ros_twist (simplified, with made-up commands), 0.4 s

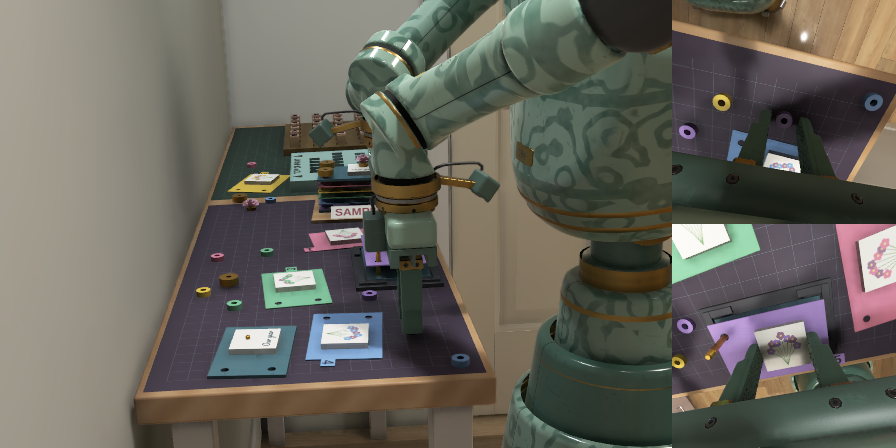R 350 64 42, -1 -1 -100, -13 -99 1, 48. L 379 269 20, -1 -1 -100, 14 99 -1, 29. Base. Camera 589 1147 406, -15 -94 -30, -98 17 -5

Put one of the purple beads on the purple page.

right_twist: {linear: {x: 0.000, y: 0.001, z: -0.038}, angular: {x: 0.00, y: 0.00, z: 0.00}}
right_gripper: {position: 0.043}
left_twist: {linear: {x: 0.001, y: 0.001, z: -0.013}, angular: {x: 0.01, y: -0.01, z: 0.00}}
left_gripper: {position: 0.013}
cmd_vel: {linear: {x: 0.000, y: 0.000}, angular: {z: 0.000}}
